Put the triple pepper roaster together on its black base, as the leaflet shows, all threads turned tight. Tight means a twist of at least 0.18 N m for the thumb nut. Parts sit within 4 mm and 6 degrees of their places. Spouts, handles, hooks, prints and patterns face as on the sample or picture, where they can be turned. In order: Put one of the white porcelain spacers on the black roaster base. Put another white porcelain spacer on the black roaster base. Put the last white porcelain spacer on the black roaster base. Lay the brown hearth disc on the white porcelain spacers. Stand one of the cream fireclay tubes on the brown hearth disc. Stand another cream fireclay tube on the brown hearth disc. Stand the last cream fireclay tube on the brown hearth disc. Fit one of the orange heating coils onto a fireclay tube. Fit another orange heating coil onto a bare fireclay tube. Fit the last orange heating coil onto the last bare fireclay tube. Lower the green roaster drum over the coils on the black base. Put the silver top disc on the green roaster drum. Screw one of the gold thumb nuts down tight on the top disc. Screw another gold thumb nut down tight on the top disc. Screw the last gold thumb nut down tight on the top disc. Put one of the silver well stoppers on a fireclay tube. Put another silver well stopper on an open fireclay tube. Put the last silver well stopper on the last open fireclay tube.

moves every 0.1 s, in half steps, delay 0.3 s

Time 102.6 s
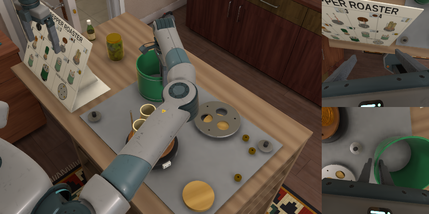C548 R504732493500600500470500595023e515668408 L389690501500600500585500447128e314616460

hold
R499498496500500500477
hold
hold
hold
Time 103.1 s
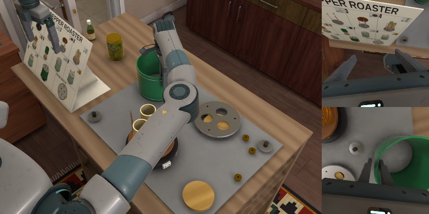C548 R504734493500600501470500595023e515669408 L389690501500600500585500447128e314616460

R502496498
R502484498
R502464498
R499428496
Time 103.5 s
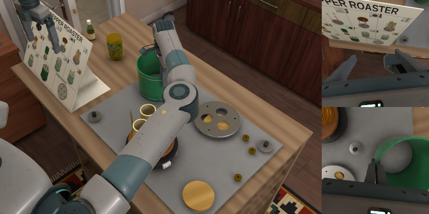C548 R504734493500600500469500595004e515669408 L389690501500600500585500447128e314616460

R497392494
R497358486
R501344473
R500344459506498501500
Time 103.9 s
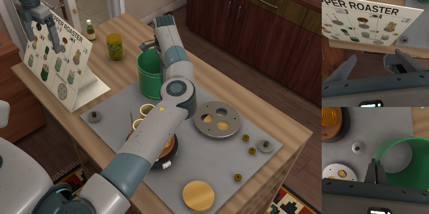C548 R504728493501600497470503595004e513667409 L389690502500600500585500447128e314616460

R500352445506496501500e516420458
R500364427504494501500e533426441
R500376406505492503500e549428425
R500396386505490503500e563428404
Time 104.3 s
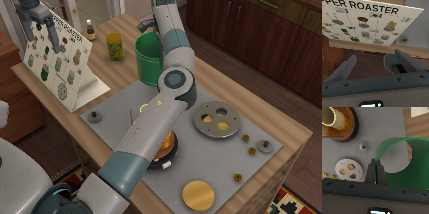C548 R504704488501600498469502595004e512654406 L389690501500600500585500447128e314616460

R501416369505488503500e573438390
R501440357504486501500e577448379
R500460351505486503500e575454370
R499476347505484503500e574470368
